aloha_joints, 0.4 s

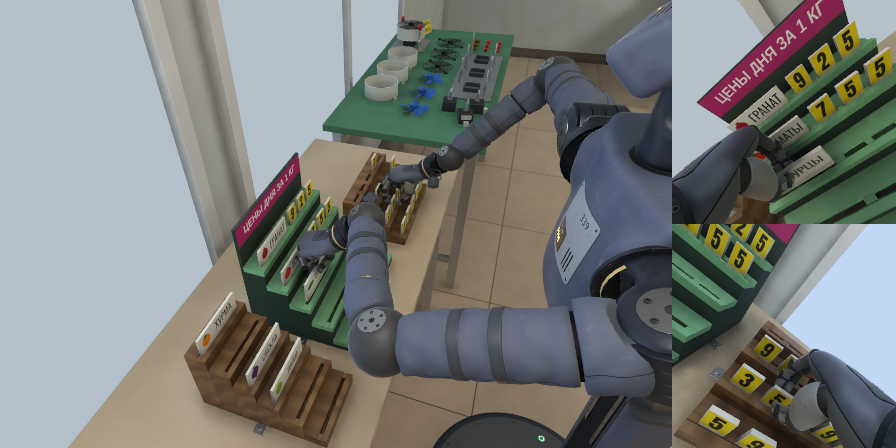R joints 1 87 -46 100 -19 -18 111, 452 -513 892, 24 -3 -97, 96 -13 24, 19, tips 15 30 124, 24 64 125, 7 64 125, -10 40 66, -21 39 60. L joints 70 0 -92 78 28 -73 81, 580 -123 971, 11 -2 -99, -99 13 -11, 1, tips 14 -38 124, 23 -54 125, 6 -54 125, -10 -42 56, -22 -41 51. Torso joints 803. Base. Camera 333 587 1729, 20 -74 -64, -97 -23 -4
[1.228, 0.005, -1.605, 1.364, 0.489, -1.279, 1.412, 0.01, 0.014, -0.038, 0.124, 0.023, -0.054, 0.125, 0.006, -0.054, 0.125, -0.010, -0.042, 0.056, -0.022, -0.041, 0.051, 0.013, 1.521, -0.798, 1.745, -0.328, -0.321, 1.941, 0.20, 0.015, 0.030, 0.124, 0.024, 0.064, 0.125, 0.007, 0.064, 0.125, -0.010, 0.040, 0.066, -0.021, 0.039, 0.060, 0.803, 0.000, 0.000, 0.000]

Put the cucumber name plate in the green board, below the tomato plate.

[1.224, 0.007, -1.604, 1.360, 0.490, -1.274, 1.412, 0.00, 0.017, -0.057, 0.116, 0.021, -0.044, 0.122, 0.005, -0.046, 0.120, -0.011, -0.043, 0.056, -0.021, -0.041, 0.052, 0.014, 1.522, -0.798, 1.747, -0.324, -0.323, 1.938, 0.19, 0.015, 0.030, 0.124, 0.024, 0.064, 0.125, 0.007, 0.064, 0.125, -0.010, 0.040, 0.066, -0.021, 0.039, 0.060, 0.803, 0.000, 0.000, 0.000]
